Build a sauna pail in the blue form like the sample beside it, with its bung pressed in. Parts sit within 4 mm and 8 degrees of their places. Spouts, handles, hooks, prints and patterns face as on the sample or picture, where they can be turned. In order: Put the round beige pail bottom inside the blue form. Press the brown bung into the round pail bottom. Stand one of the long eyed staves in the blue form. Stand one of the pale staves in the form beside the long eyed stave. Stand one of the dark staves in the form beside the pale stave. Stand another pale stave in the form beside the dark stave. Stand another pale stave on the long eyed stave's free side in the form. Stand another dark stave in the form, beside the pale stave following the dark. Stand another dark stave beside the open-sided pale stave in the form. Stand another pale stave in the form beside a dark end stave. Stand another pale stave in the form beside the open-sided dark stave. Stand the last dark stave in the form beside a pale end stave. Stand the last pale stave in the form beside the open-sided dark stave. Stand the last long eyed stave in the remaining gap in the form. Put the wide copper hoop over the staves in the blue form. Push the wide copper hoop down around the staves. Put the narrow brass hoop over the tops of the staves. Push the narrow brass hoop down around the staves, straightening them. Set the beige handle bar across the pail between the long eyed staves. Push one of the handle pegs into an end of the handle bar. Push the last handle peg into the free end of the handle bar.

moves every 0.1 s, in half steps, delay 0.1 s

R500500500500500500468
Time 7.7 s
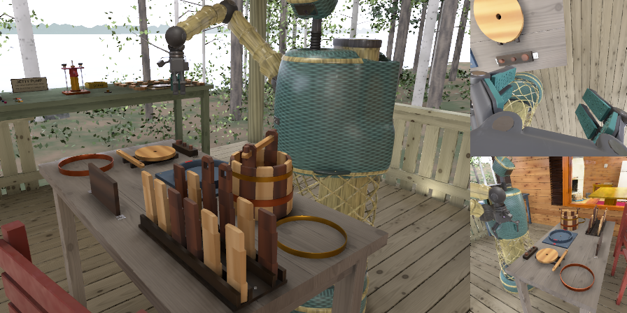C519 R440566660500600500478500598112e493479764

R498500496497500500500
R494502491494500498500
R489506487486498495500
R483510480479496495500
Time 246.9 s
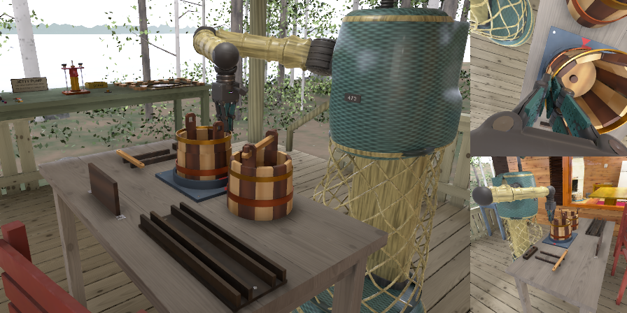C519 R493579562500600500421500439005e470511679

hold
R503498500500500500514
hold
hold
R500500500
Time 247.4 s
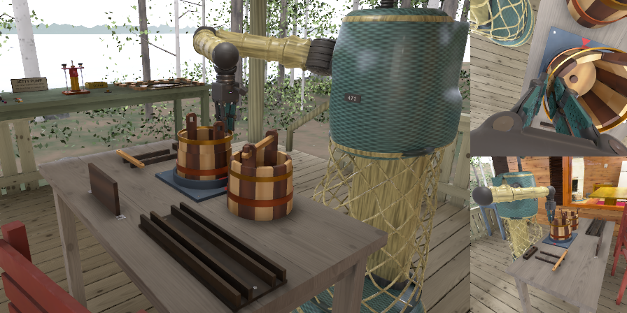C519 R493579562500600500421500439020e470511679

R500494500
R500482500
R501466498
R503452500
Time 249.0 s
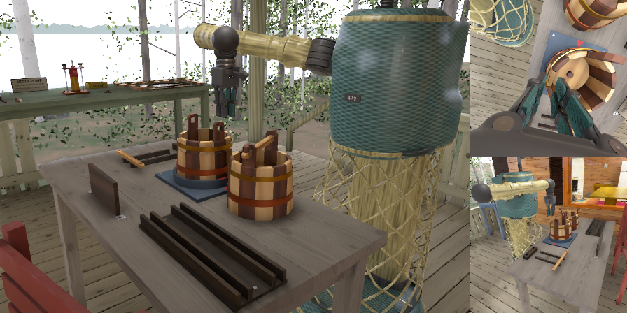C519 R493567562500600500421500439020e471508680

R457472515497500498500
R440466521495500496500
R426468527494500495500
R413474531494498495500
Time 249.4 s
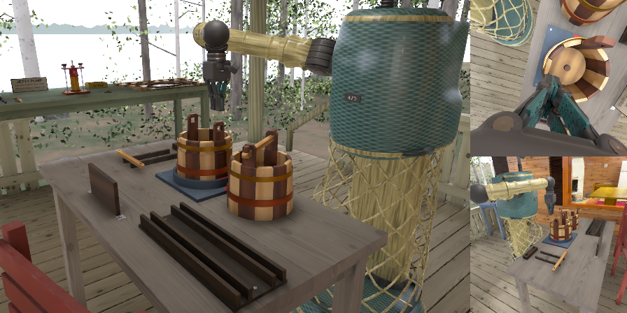C519 R482560565502600497421500439000e475509688

R406486533494498495500
R408498532494500495500
R424512526495500496500
R441526519495500496500e509522519
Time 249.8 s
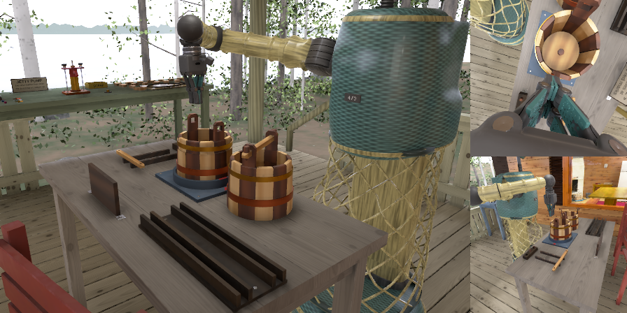C519 R464558572506600493422500438000e479511694

R462550512495500496500e507524515
R478570506495500496500e507524515
R495574496496498499500
R507570488
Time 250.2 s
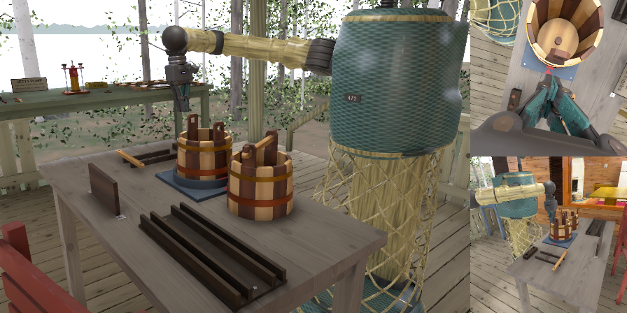C519 R455568575510599489422501438000e480516697

R513550482499500502500
R513534485
R509516491
R502504497
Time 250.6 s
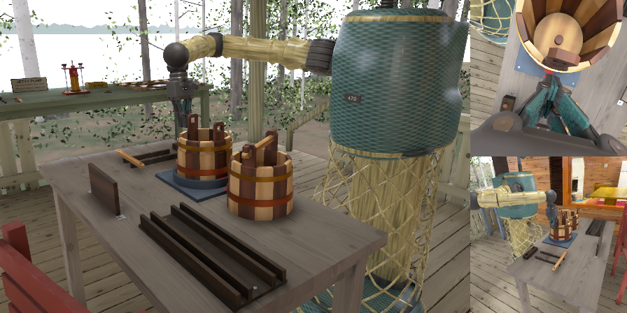C519 R457580572510599488422500437000e479518696

hold
hold
R505506494
R508512489
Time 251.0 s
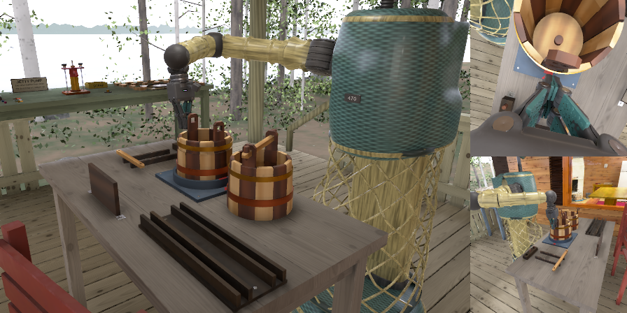C519 R457581571510599488422500437000e479518696

R507514490
R505514496
R503512500
R500512500
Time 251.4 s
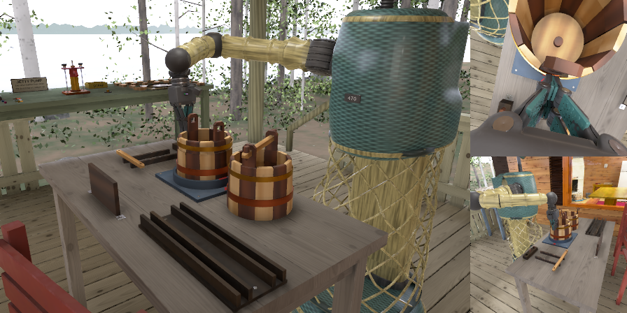C519 R458584570510599487422500437000e478518695

R500516500
R500520500
R498512499500500500500
R500510500
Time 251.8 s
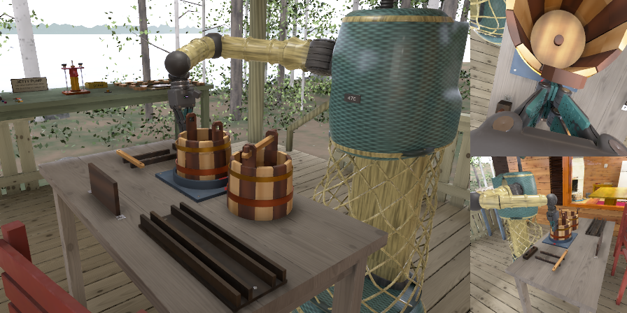C519 R457586570510599487422500438000e478518695

hold
hold
R501500498
R500492500
R495482506
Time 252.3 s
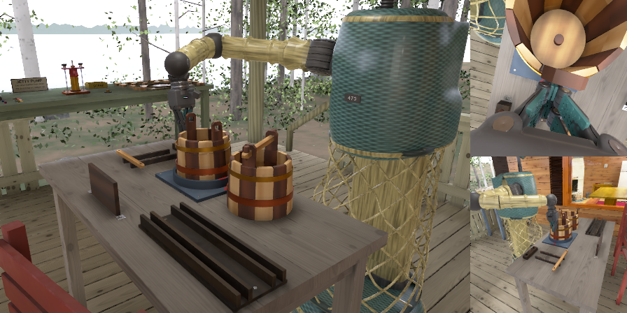C519 R457586571510599487422500438000e478518695

R492476511
R493484510
R498494503
hold
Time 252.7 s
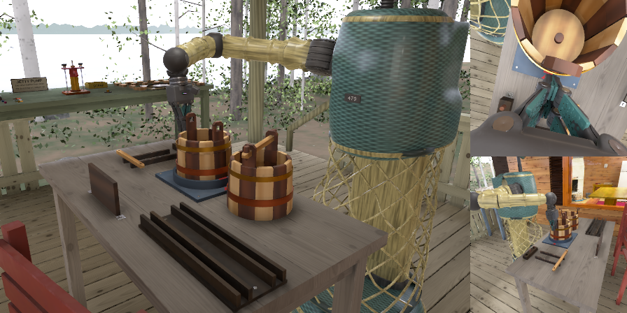C519 R456583573510599487422500437000e479518696

hold
R498484503
R494466508
R492444511
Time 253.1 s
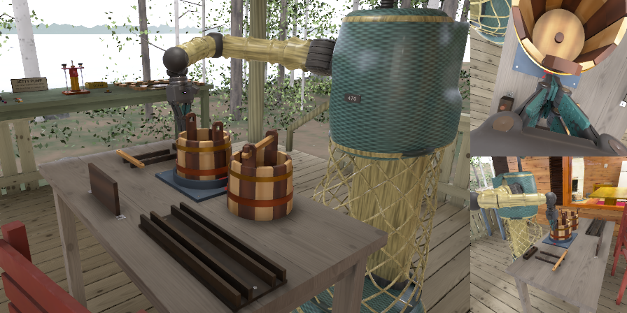C519 R455581573510599487422500438000e480517697

R491430513502498501500e506494509
R496418509505492504500e500490500
R503418500506488505500
R519436484508486506500
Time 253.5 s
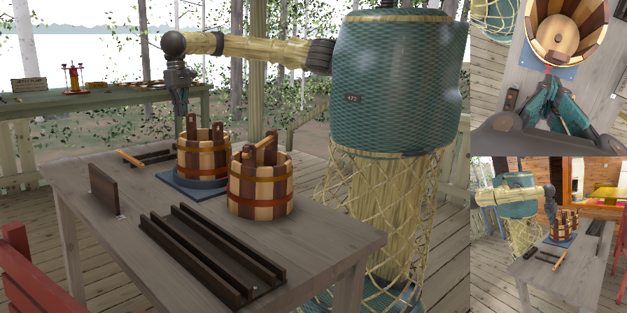C519 R454568575509599489424499436000e480516698

R536458471508486506500
R557480455508486506500
R576494444508484506500
R586500436507482507500e468476435
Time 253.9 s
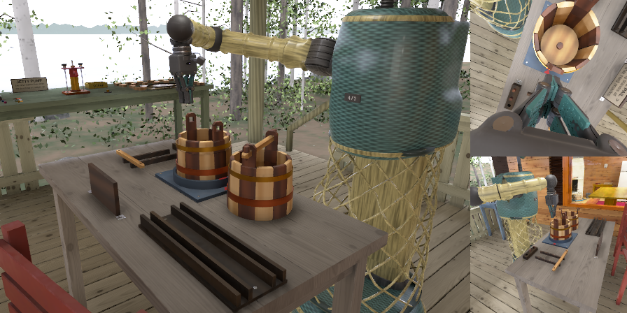C519 R463558568505600495432500427000e475509688

R588500433507482507500e467474426
R589500431507482507500e466472418
R587500432506482509500
R588500433506482509500
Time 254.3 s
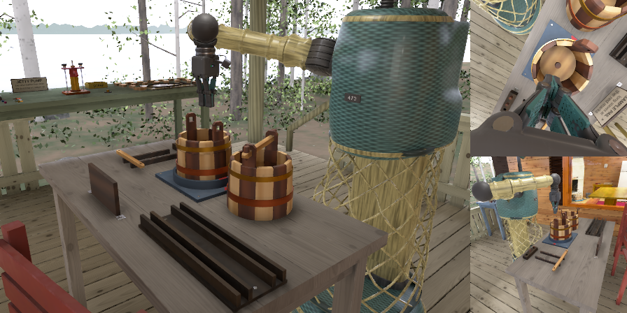C519 R479558556499600501441500420000e470504675

R587502435506484509500e474464400
R577516442504484508500e479478403
R562536451504484508500e482490413
R550558462504484508500e483502421
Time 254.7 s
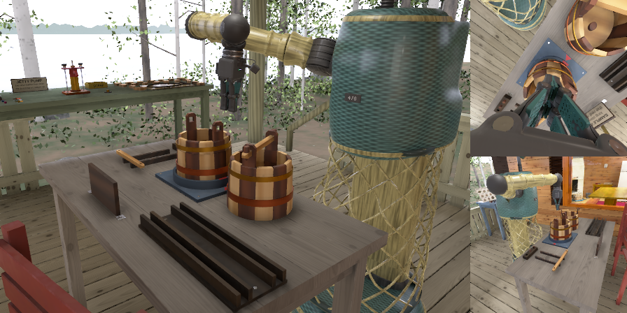C519 R499560541491599505453500412000e463497649

R540574469502486507500e486514431
R519574481502490504500e489524457
R501564496500494503500e493528483
R489548505e497524500
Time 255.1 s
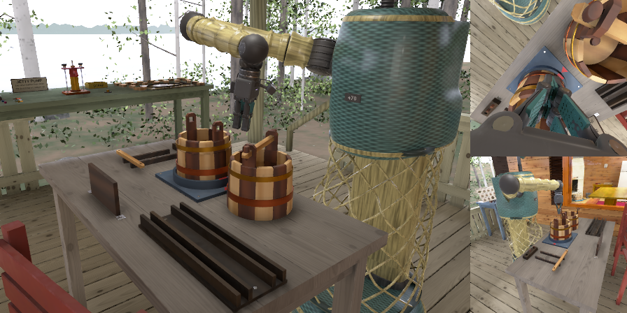C519 R505575536486599507461501408000e461501639

R486534505e497520510
R490518503500500500500
hold
hold
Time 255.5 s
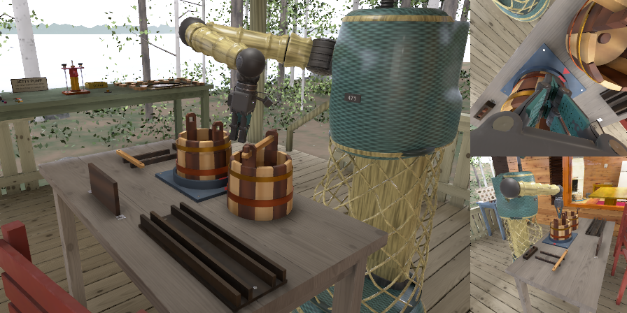C519 R503582537485599506461500408000e460504640

hold
R495504504
R489510505
R492514504
R497512500
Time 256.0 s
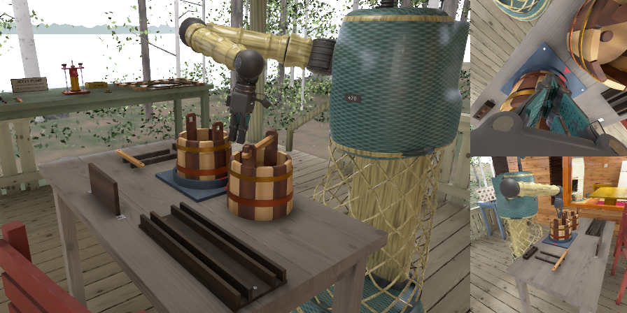C519 R502583537485599506461500408000e460504641

R500512500
R501512498
R503514500
R501518498
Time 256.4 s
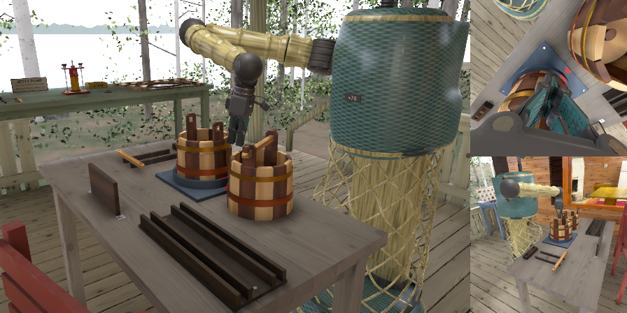C519 R501585537485599506461500408000e460505641

R500522500
R500526500
hold
hold
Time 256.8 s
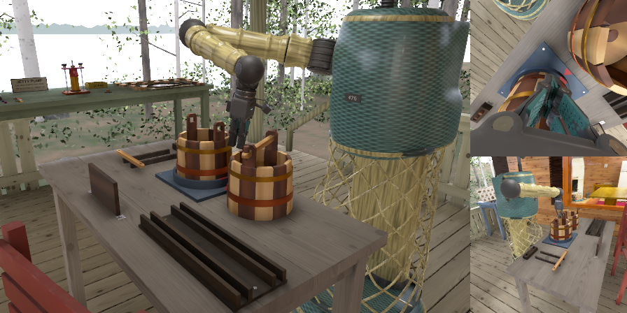C519 R502587537484599506461500408000e460505639

R500508500
R500504500
R502498501
R503492500e500504503
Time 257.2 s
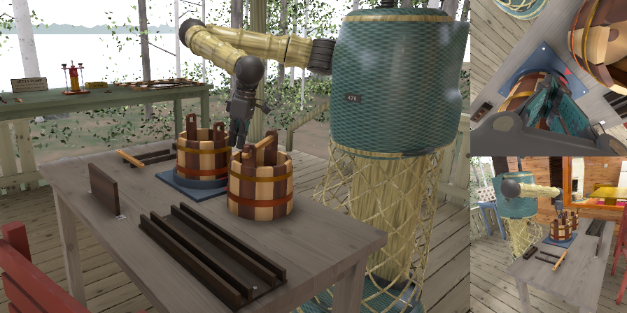C519 R502587537485599506461500408000e460505640

R510484497
R515480493
R512484494
hold
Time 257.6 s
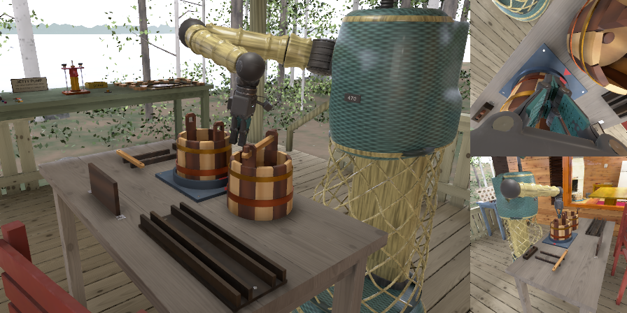C519 R504583536485599506461500408000e460504639

hold
hold
hold
R507486498
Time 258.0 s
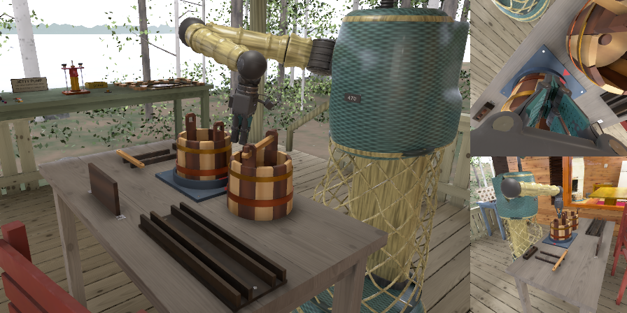C519 R504583536485599506461500408000e460504639

R511470495
R515454493e503480492
R516444495e504478495
R503442502500502497500e505478516
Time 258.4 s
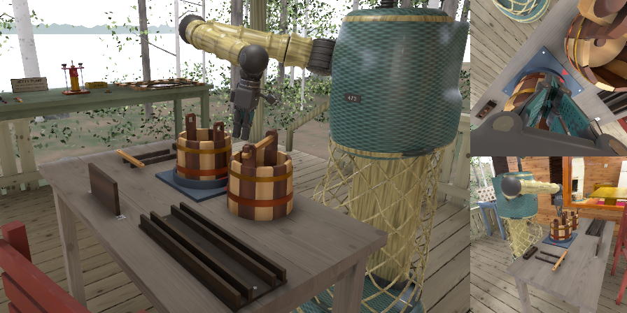C519 R506577535485599506461500408000e461501638

R487442511499506494500e508480533
R470438520498508493500e511486553
R458436527496510492500e513492567
R444456536496512492500e514506579
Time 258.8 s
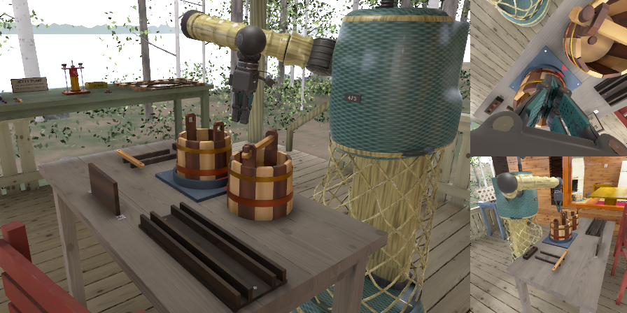C519 R502563538489599505457500410000e463496649

R431478547496512492500e516520583
R420492553496512492500e519530590
R414498556496512492500e522532592
R413500558496512492500e525530585
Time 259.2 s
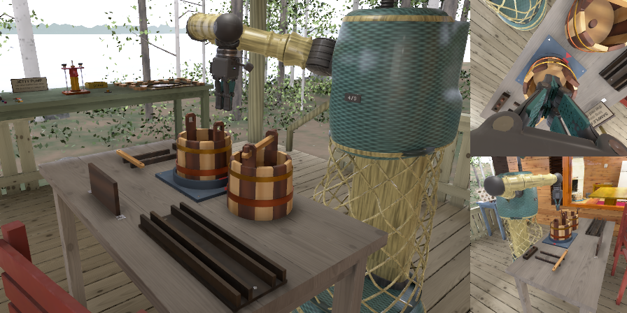C519 R487558548496600502449500414000e467502668

R413500558494512491500e527530582
R413500558494512491500e527530572
R413500558496512492500e526526563
R416500555495512494500e524524552
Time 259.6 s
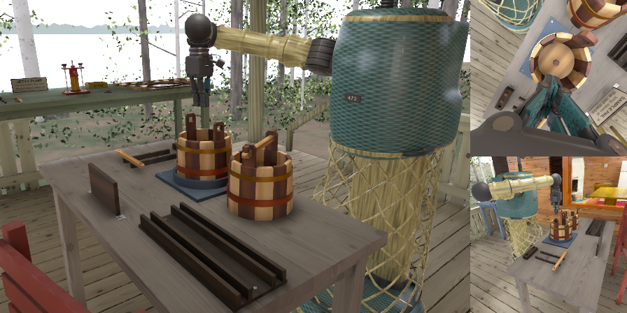C519 R468558561503600498442500419000e473508684

R422502550495512494500e521522545
R439514540495510494500
R458528527495510496500
R478554514495510496500
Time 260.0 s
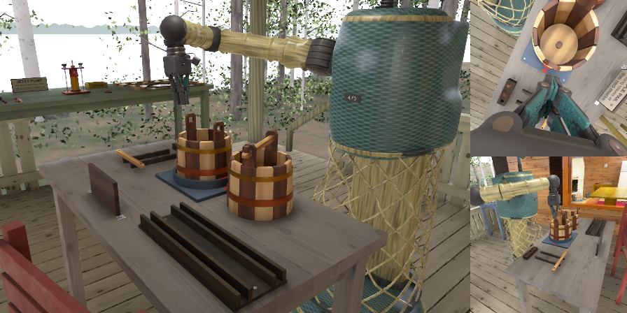C519 R452560571509599493435500424000e477513692

R493572502496510495500
R507578493496508495500
R515572486
R516554485
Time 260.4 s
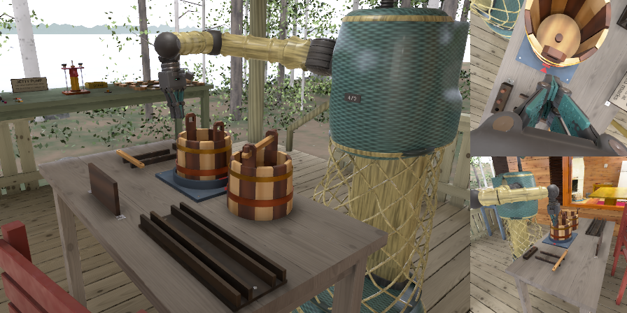C519 R451575571512599489431501428000e477516693

R512536487
R507516493
hold
hold
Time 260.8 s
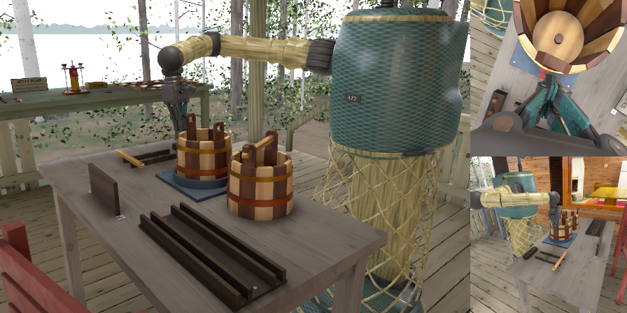C519 R453582569512599489431500428000e476517692

hold
R505510494e499510502
R508520489
R507520490
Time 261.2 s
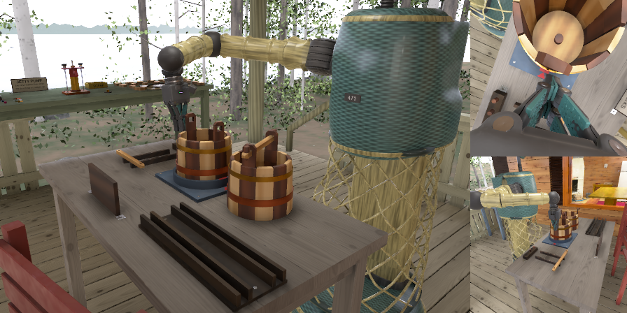C519 R454584569512599489431500428000e476518691

R502514497
R503512500
R501516498
R501518498
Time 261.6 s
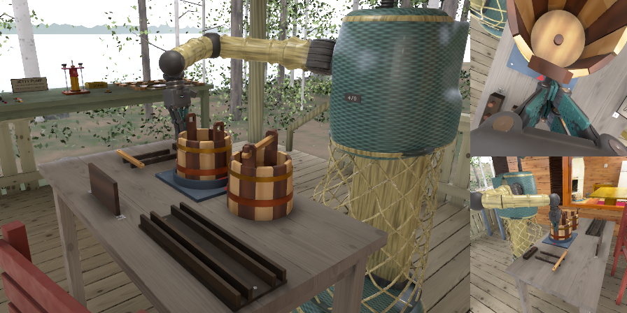C519 R454586568512599489431500428000e476518691

R500520500
R500526500
R501528498
R501528498
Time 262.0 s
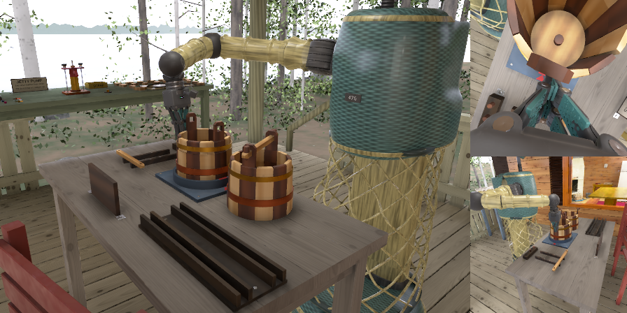C519 R454587568512598487430500428000e476518691

hold
hold
R501516498
R501510498
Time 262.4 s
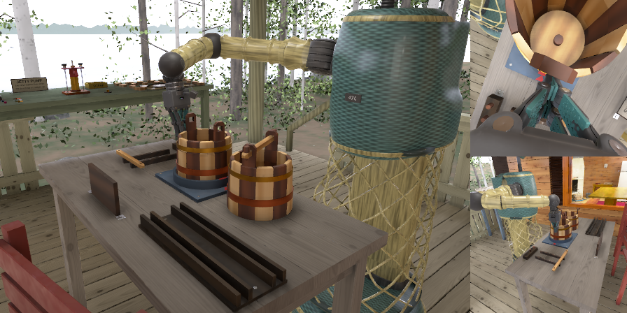C519 R454587568513598487430499428000e476519692

R500502500
R499494502
R494484505
R490478510
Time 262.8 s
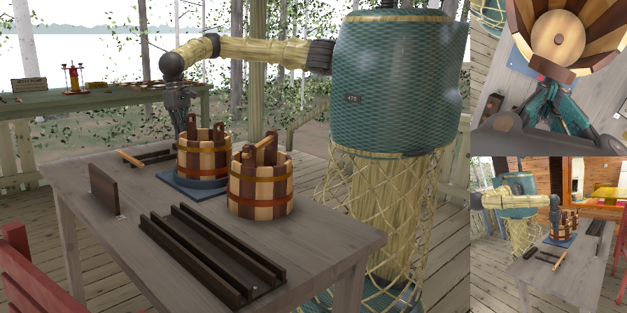C519 R454586568512599489431500428000e476518691

R493484510
R498492503
hold
hold
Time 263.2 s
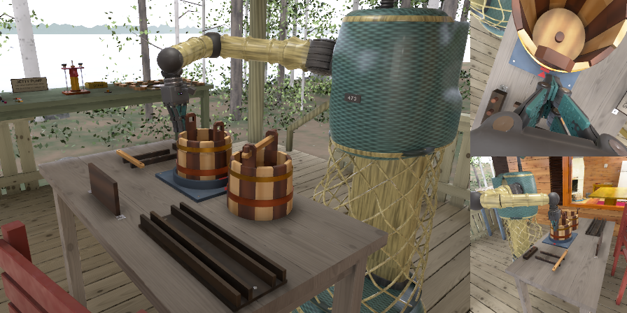C519 R452583570512599489430500428000e477517692

R499486502500500500540
R495472506
R491460509
R489456512
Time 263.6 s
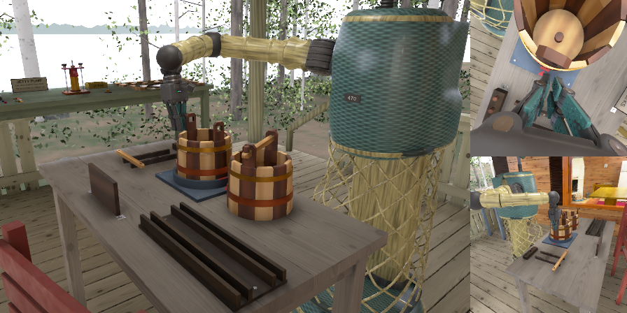C519 R452580571512599489430500428019e477517693

R483468513
R478486514502502501500
R466508520
R450522528502504504500
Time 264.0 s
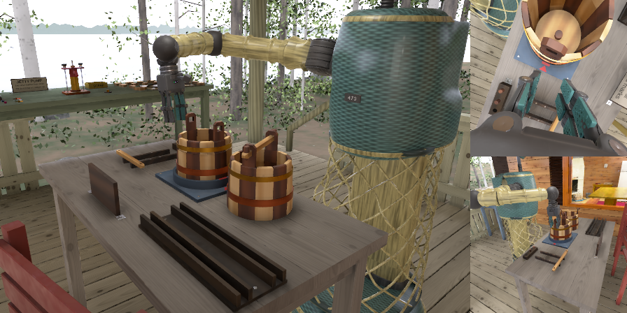C519 R448574573511599489430500429040e478516694

R433534538504504505500e504514508
R424540544505504504500e502516507
R420542546505506504500e500516503
R417542546504506505500e500506500
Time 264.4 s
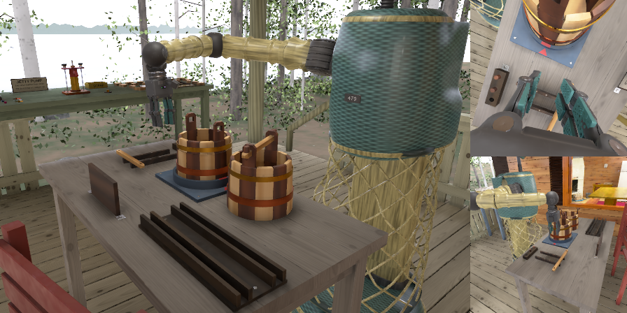C519 R432581582509599492428501431040e479519696

R417544546504506505500e498510499
R417540546505506506500
R417544546505506506500
R415542545505504506500
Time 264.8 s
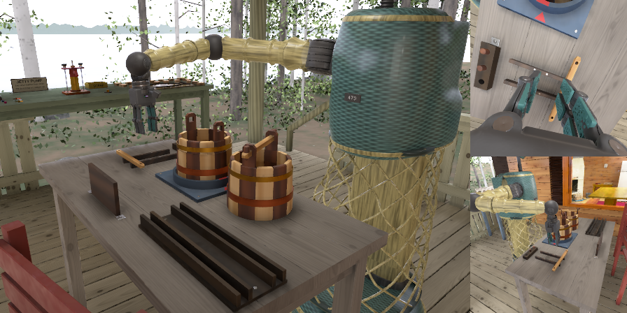C519 R414591593506600494425501434040e478520695

R417542546505504506500
R421540544504506505500
R429536540504506505500
R438532534504504505500
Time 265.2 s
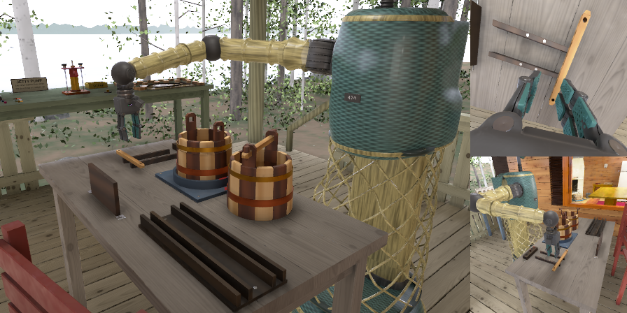C519 R396600603503600497422501437040e475521690

R448524527504502505500
R459518519504502505500e492510487
R472512514
R483510510
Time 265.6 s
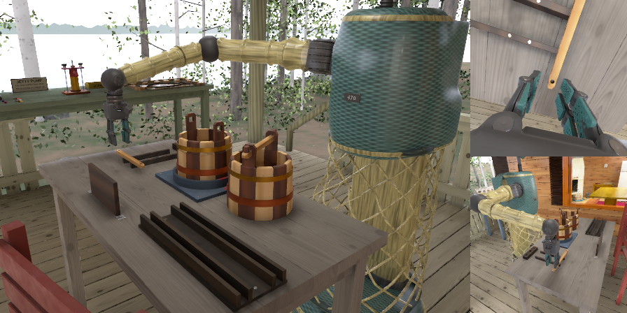C519 R387605608501600499421500438040e474522687

R493502502
R498498499
hold
hold
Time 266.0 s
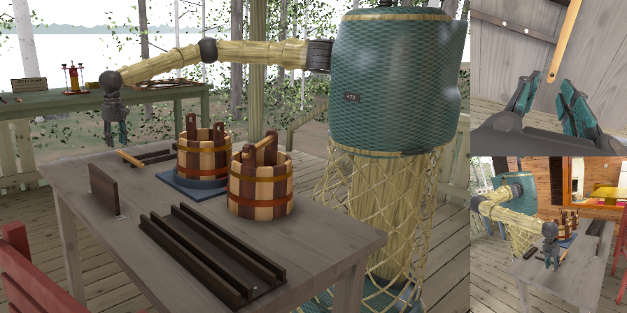C519 R384607610500600499421500438040e473522687

hold
hold
R504498498
R505498496
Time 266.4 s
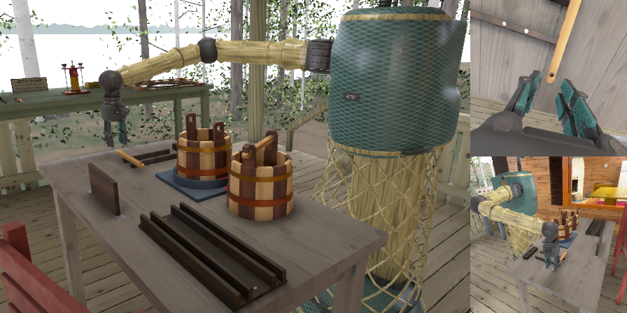C519 R384606609500600499421500438040e473522687

hold
hold
hold
R500484500500502500460
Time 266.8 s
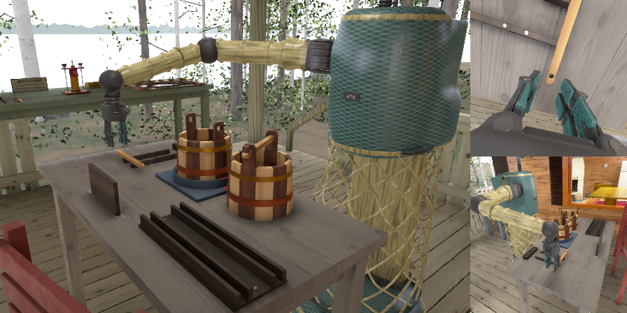C519 R384606609500600500421500438040e473522687

R500468500
R503456500
R506452495501502498500
R513462482502508501500
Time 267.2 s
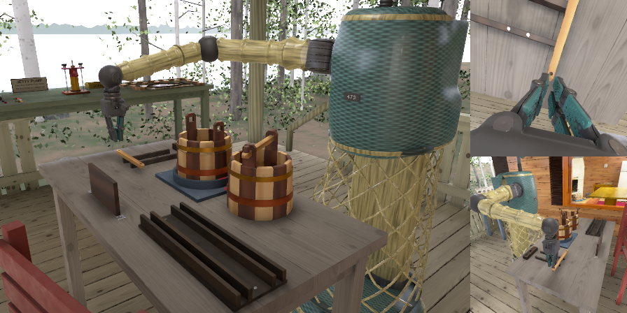C519 R384600609500600499421500439000e474521687

R526476467502516501500
R538482451502526501500
R547480438503532500500e495498489
R555480428503534500500
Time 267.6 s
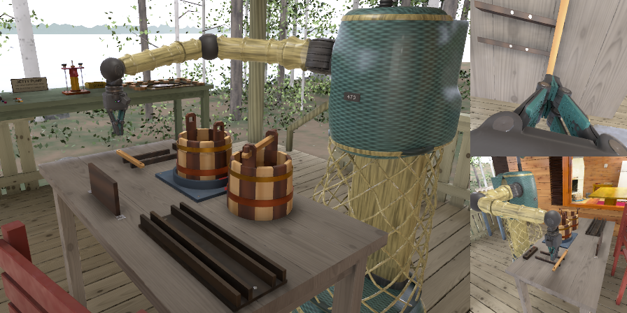C519 R390594601499600501413499452000e473518686

R558478424503536500500
R558476424502538501500
R559478426500538500500
R557478428501538498500e487490471
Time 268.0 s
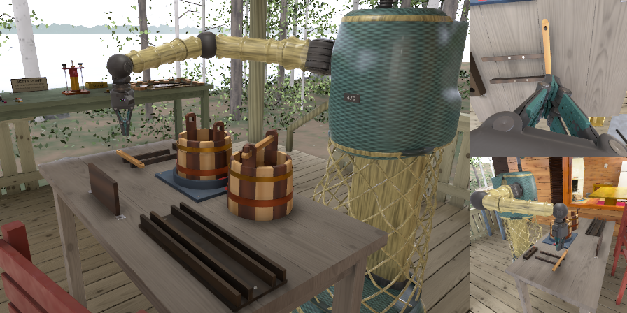C519 R403589585499600502403499477000e471516681

R555478428501538498500e485496467
R555480428501538498500
R556480427501538498500
R560478425503538500500
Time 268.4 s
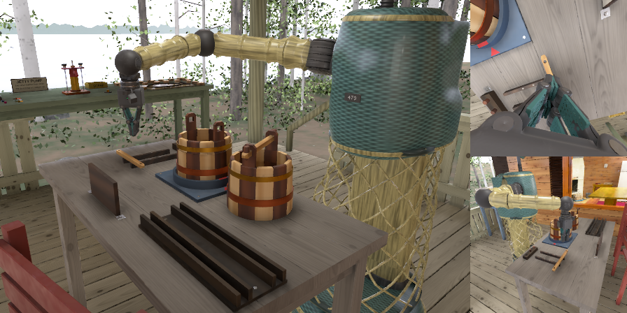C519 R413585571500600503400500502000e468514676

R560476425503538500500e484484451
R560476425503538500500e485486452
R556478427501538498500e486484451
R556478427501538498500e486484445
